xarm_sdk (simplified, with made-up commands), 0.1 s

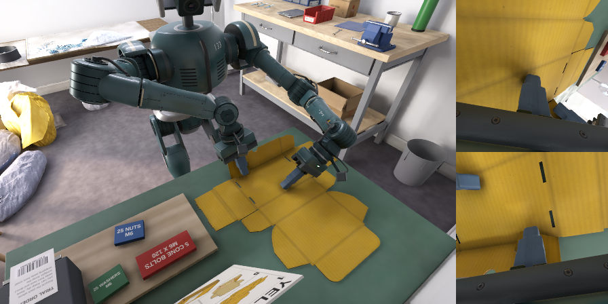R 475 -68 41, 21 18 -96, 0 -98 -18, 0. L 571 17 16, -16 -68 -71, -7 -71 70, 0. Base. Camera 890 -380 580, -63 39 -67, 54 84 -1
right.set_servo_cartesian([474.7, -67.9, 40.6, -169.3, -12.1, -2.5])
right.set_gripper_position(0)
left.set_servo_cartesian([571.0, 17.2, 15.7, 135.7, 3.9, -9.4])
left.set_gripper_position(0)
base.move(0.0, 0.0, 0.0)

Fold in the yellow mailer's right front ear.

right.set_servo_cartesian([463.7, -58.3, 34.6, -169.8, -11.7, -1.7])
right.set_gripper_position(2)
left.set_servo_cartesian([567.3, 16.1, 1.9, 136.7, 5.1, -9.7])
base.move(-0.1, 0.0, 0.0)
